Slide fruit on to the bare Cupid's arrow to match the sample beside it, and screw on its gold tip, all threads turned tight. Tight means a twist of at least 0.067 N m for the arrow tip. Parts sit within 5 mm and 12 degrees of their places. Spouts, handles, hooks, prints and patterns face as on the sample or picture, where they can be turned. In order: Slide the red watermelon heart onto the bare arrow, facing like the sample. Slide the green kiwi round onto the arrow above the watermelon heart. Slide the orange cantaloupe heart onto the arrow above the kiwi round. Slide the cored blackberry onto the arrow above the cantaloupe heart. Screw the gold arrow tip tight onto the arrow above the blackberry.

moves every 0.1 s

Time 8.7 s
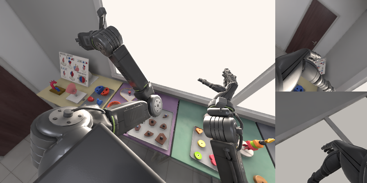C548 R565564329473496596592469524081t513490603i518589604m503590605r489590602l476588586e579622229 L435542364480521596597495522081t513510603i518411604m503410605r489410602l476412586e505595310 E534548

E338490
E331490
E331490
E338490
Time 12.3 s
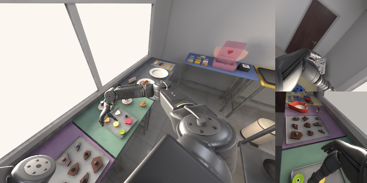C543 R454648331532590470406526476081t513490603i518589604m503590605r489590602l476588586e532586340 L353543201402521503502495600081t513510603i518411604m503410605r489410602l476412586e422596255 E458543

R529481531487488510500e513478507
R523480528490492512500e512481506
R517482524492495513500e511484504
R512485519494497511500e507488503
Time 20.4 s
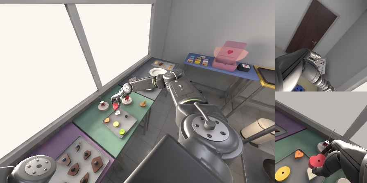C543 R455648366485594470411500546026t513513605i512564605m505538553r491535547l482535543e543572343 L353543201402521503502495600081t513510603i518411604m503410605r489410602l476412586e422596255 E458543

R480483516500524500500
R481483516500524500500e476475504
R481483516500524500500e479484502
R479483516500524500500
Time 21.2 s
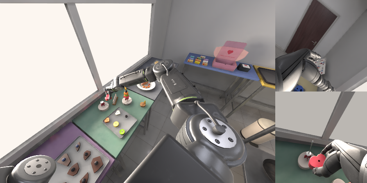C543 R440637379470594483450500587026t512513605i512565605m505538553r491536547l482535543e530564345 L353543201402521503502495600081t513510603i518411604m503410605r489410602l476412586e422596255 E458543

R478482517500524500500
R479484516500523500500
R481486514501521500500e468497495
R486489510501516500500
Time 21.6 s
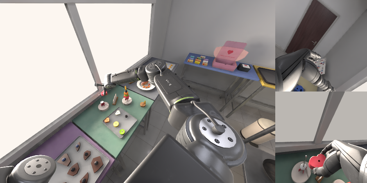C543 R433631385467594491475500597026t512513605i512565605m505538553r491536547l482535543e521563344 L353543201402521503502495600081t513510603i518411604m503410605r489410602l476412586e422596255 E458543

R491491506501511500500
R496494503
R499497501
hold
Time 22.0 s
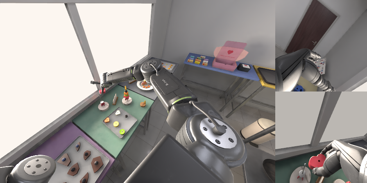C543 R430629388466594495485500599026t512513605i512565605m505538553r491536547l482535543e517562343 L353543201402521503502495600081t513510603i518411604m503410605r489410602l476412586e422596255 E458543

hold
hold
R493500494500499500500
R485501490500498500500
R480502487500497500500t504534489
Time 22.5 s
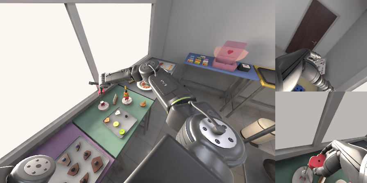C543 R428629386466594495484500599026t512513605i512565605m505538553r491536547l482535543e515563342 L353543201402521503502495600081t513510603i518411604m503410605r489410602l476412586e422596255 E458543

R481502488
R487504491
R494506495
R499508498
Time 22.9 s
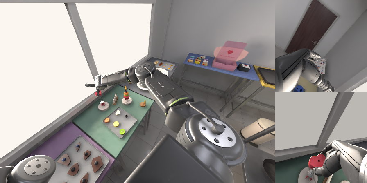C543 R423632383467594494482500598026t513513605i512565605m505538553r491536547l482535543e510565341 L353543201402521503502495600081t513510603i518411604m503410605r489410602l476412586e422596255 E458543

R501508499
R501508499
R501508498
R501505498500499500500
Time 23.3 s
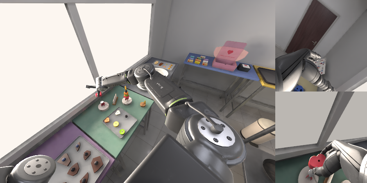C543 R423634383466594494482500598026t513513605i512565605m505538553r491536547l482535543e510566341 L353543201402521503502495600081t513510603i518411604m503410605r489410602l476412586e422596256 E458543

hold
hold
hold
R500508499
R500516499
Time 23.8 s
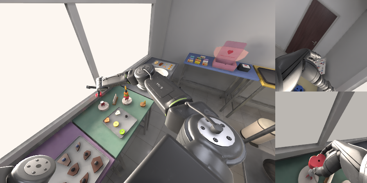C543 R423635383467594494481500598026t513513605i512565605m505538553r491536547l482535543e510567341 L353543201402521503502495600081t513510603i518411604m503410605r489410602l476412586e422596255 E458543

R500524499e491513494
R501528499e488515494
R501530499
R501531498
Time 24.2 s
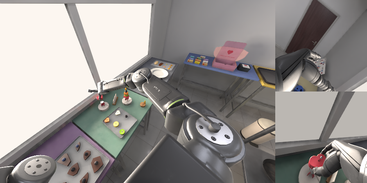C543 R423644384467594494481500598026t513513605i512565605m505538553r491536547l482535543e507572339 L353543201402521503502495600081t513510603i518411604m503410605r489410602l476412586e422596256 E458543

R501529499
R500527499
R500521499
R500515498
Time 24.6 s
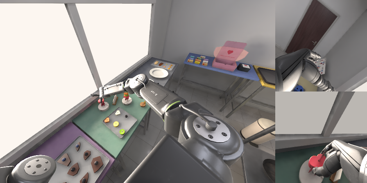C543 R423654384467594494481500598026t513513605i512564605m505538553r491536547l482535543e504578336 L353543201402521503502495600081t513510603i518411604m503410605r489410602l476412586e422596256 E458543

hold
R501503499
hold
hold
R501500499t501527493i504473492
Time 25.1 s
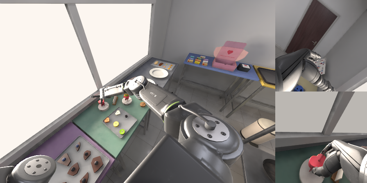C543 R423655384466594494481500598026t513513605i512565605m505538553r491536547l482535543e503580336 L353543201402521503502495600081t513510603i518411604m503410605r489410602l476412586e422596256 E458543

R501499499t500509499i501491499
Rt500499500i500501500
Rt500499500
Rt500499500i500501500
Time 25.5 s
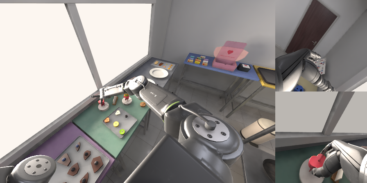C543 R423655384467594494481500598030t513510605i512567605m505538553r491536547l482535543e504579336 L353543201402521503502495600081t513510603i518411604m503410605r489410602l476412586e422596255 E458543

Rt500498500i500502500
Rt500494500i500505500m500500501r500499501l500500501
Rt500491500i500510500m500499505r500500503l500499503
Rt500494500i500506500m500498506r500500504
Rt500498500m500499506r500499502l501499504
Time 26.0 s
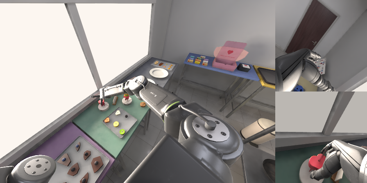C543 R423655383467594494481500598041t513502605i512575605m505536558r491536550l482534546e504579336 L353543201402521503502495600081t513510603i518411604m503410605r489410602l476412586e422596255 E458543

R501498499t500501500m500500505r500498504l501499503
Rr500499504l501499503
Rr500499504
Rr500500502
Rl500500501
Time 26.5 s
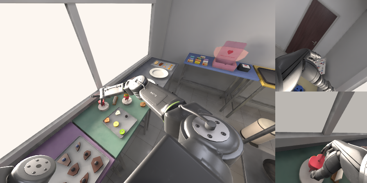C543 R423655384467594494481500598040t513504605i512575605m505536562r491534555l482532549e504579336 L353543201402521503502495600081t513510603i518411604m503410605r489410602l476412586e422596255 E458543

hold
R506495499
R513488500
R521486495500501501500
R527489484500503503500e532487515
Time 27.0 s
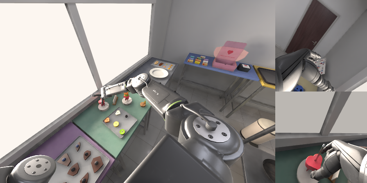C543 R426652384466594494482500598040t513504605i512575605m505536562r491534555l482532550e509577338 L353543201402521503502495600081t513510603i518411604m503410605r489410602l476412586e422596255 E458543

R533497470499505505500
R537503457499507506500
R540508449498509507500
R541510445499509508500e544513502
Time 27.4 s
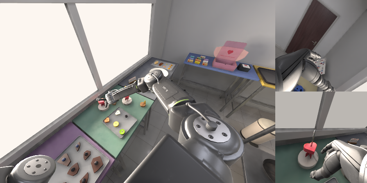C543 R436652374461592496488499599040t513504605i512575605m505536562r491534555l482532550e524576342 L353543201402521503502495600081t513510603i518411604m503410605r489410602l476412586e422596255 E458543

R542511444499509509500e540514499
R542511444499509509500e536515497
R542511443499510509500e532517495
R542511443499510509500
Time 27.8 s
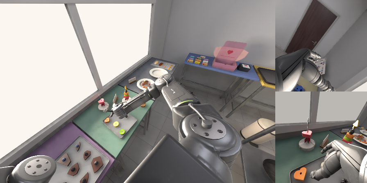C543 R452656353450587501501499600040t513504605i512575605m505536562r491534555l482532550e537581342 L353543201402521503502495600081t513510603i518411604m503410605r489410602l476412586e422596255 E458543

R542511443500510509500e531530486
R542511443500509509500e534537480
R539511448501508508500e534539476
R532509455501507507500e531536475
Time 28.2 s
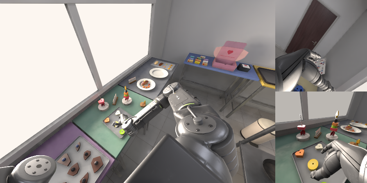C543 R465660334442581507512500599040t513504605i512575605m505536562r491534555l482532550e549592336 L353543201402521503502495600081t513510603i518411604m503410605r489410602l476412586e422596256 E458543

R526508462500506506500e536542464
R522507468500505504500e540542457
R521506474501504503500e538537456
R516504482501503502500e527524466
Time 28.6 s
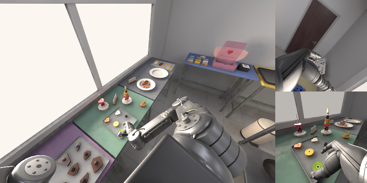C543 R473662323438578511518500598040t513504605i512575605m505536562r491534555l482532550e561606323 L353543201402521503502495600081t513510603i518411604m503410605r489410602l476412586e422596256 E458543

R510503489501502502500
hold
hold
hold
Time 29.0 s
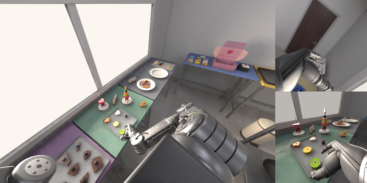C543 R476663320437577513520500598040t513504605i512575605m505536562r491534555l482532550e565609318 L353543201402521503502495600081t513510603i518411604m503410605r489410602l476412586e422597256 E458543

hold
hold
hold
R500500499
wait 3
R495507505t499504500i500495500e497506496
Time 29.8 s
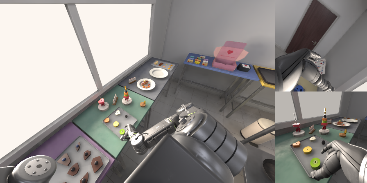C543 R475663320437577513520500598039t513504605i512575605m505536562r491534555l482532550e565609318 L353543201402521503502495600081t513510603i518411604m503410605r489410602l476412586e422597256 E458543

R490514510e495511492
R488519512t500503500i500495500e495515487
R491519510t500503500e497514486
R495519505t500503500e498513486
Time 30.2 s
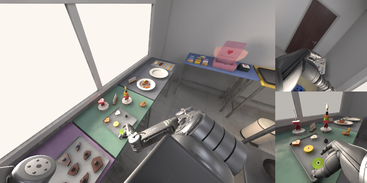C543 R472669324437577513520500598032t512508605i512569605m505536562r491534555l482532550e563613315 L353543201402521503502495600081t513510603i518411604m503410605r489410602l476412586e422596256 E458543

R499517501t500503500i500495500e499510488
R500511499t501514499i502484498m500500498r500500498l500501498e499507492
R501505499t500501500i500501500m500500501r500500501l500501500
Rt500497500m500500501r500500501
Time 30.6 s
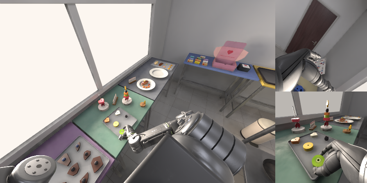C543 R472673325437577513520500598024t513514605i513564605m505536562r492534555l482533549e563616312 L353543201402521503502495600081t513510603i518411604m503410605r489410602l476412586e422596256 E458543

Rt500495500i499509500r500500501l500500501
Ri500503500
Rt500504500i500497500
Rt500506500i500495500
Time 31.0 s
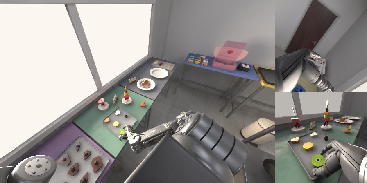C543 R472673325437577513520500598027t513512605i512567605m505536562r492534556l482533550e563616312 L353543201402521503502495600081t513510603i518411604m503410605r489410602l476412586e422596256 E458543

Ri500495500
Rt500504500i500495500
Rt500504500i500495500
Rt500504500i500495500
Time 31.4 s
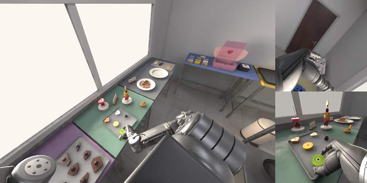C543 R472673325437577513520500598021t513516605i512563605m505536562r492534556l482533550e563616312 L353543201402521503502495600081t513510603i518411604m503410605r489410602l476412586e422596256 E458543

Rt500506499i501493499
Rt501519495i502481495m500500498r500500498l501500498
Rt503530489i504471489m500500497
Rt504532487i505469487r500500497l501500498
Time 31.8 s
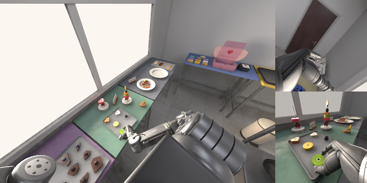C543 R472673325437577513520500598016t513520604i512560605m505536560r492534554l482533548e563616312 L353543201402521503502495600081t513510603i518411604m503410605r489410602l476412586e422596256 E458543

R500498499t503533487i506467487m500500497l500500498
R499489500r500500498e503500498
R498479503m500500497r500500498l500500498e505500496
R492472511r500500498e503501495
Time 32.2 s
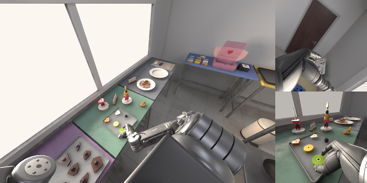C543 R471669325437577513520500598015t513520604i512559605m505536557r492534551l482533546e564615311 L353543201402521503502495600081t513510603i518411604m503410605r489410602l476412586e422596256 E458543

R484469522m500500497r500500498l501501498e496501501
R476469534e486500510
R470469543m500500498r500500498l500500498e478497518
R466469548e472495522
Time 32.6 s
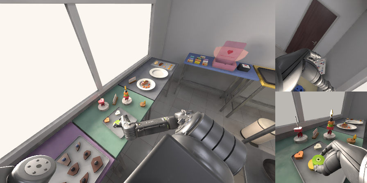C543 R463659337437577513520500598015t513520604i512559605m505536554r492534549l482534544e561615313 L353543201402521503502495600081t513510603i518411604m503410605r489410602l476412586e422596256 E458543

R465469549e469493522
R466469548m500501499r500501499l500501499e468492522
R466468548e466490521
R466468548e465489520
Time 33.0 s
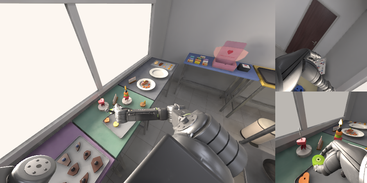C543 R450648355437577513520500598015t513520604i512559605m505537553r492534548l482535543e551613321 L353543201402521503502495600081t513510603i518411604m503410605r489410602l476412586e422596256 E458543

R465468549e462488519
R466468549r500501499e461487518
R466469548e459485516
R468470546e459484514
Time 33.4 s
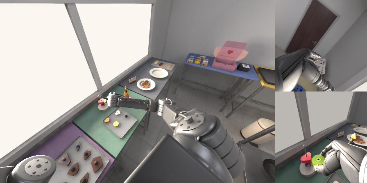C543 R438638372437577512520500598016t513520604i512559605m505537553r492535547l482535543e538608327 L353543201402521503502495600081t513510603i518411604m503410605r489410602l476412586e422596255 E458543

R470472543e460483512
R477477534e467485509
R484483524e476488506
R492491512
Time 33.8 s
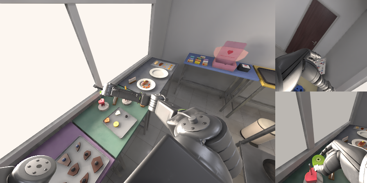C543 R431631384437577512520500598016t513520604i512559605m505537553r492535547l482535543e527603331 L353544201402521503502495600081t513510603i518411604m503410605r489410602l476412586e422597255 E458543

R497496504
hold
hold
hold
R492501497
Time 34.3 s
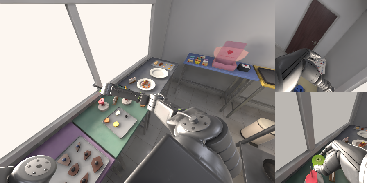C543 R430630384437577513520500598016t513520604i512559605m505537553r492535547l482535543e525602331 L353543201402521503502495600081t513510603i518411604m503410605r489410602l476412586e422597255 E458543

R485502494
R482503493
R485504494
R491504496
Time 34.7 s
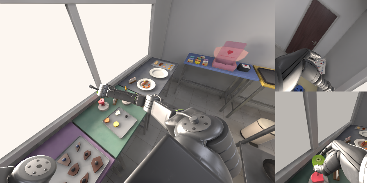C543 R424632383437577513520500598016t513520604i512559605m505537553r492535547l482535543e520603330 L353544201402521503502495600081t513510603i518411604m503410605r489410602l476412586e423597255 E458543

R496506498
R500507498
R501508499
R500507499
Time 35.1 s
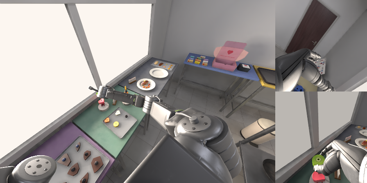C543 R424634382437577513520500598015t513520604i512559605m505537553r492535547l482535543e519604329 L353543201402521503502495600081t513510603i518411604m503410605r489410602l476412586e422597255 E458543

R500507499
hold
hold
hold
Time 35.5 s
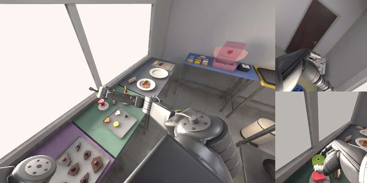C543 R423635383437576513520500598015t513520604i512559605m505537553r492535547l482535543e518604329 L353544201402521503502495600081t513510603i518411604m503410605r489410602l476412586e422597256 E458543

hold
R501502499
R501503499
R501510499
R500519499
